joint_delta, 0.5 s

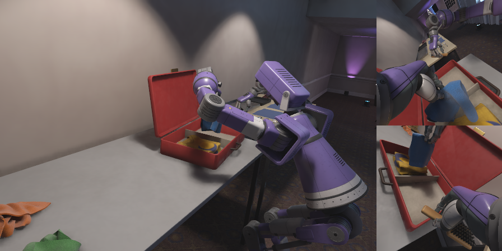R joints 132 67 -73 102 105 -75 -12, 530 -241 172, 0 0 -100, 64 77 0, 15, tips 15 28 124, 22 59 125, 3 59 125, -12 58 121. L joints 150 42 -87 89 128 -72 -30, 530 70 253, 2 -8 -100, -17 98 -9, 4, tips 13 -34 125, 21 -53 126, 3 -53 127, -13 -48 122. Torso joints 251. Base. Camera -312 1252 604, 62 -72 -31, -73 -67 9

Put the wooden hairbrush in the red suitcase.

R500500500501499500501485t502544478i497471485m501487493r501493498 L500500500500500500500496t509452472i497529484m503517490r500501499 B503489499
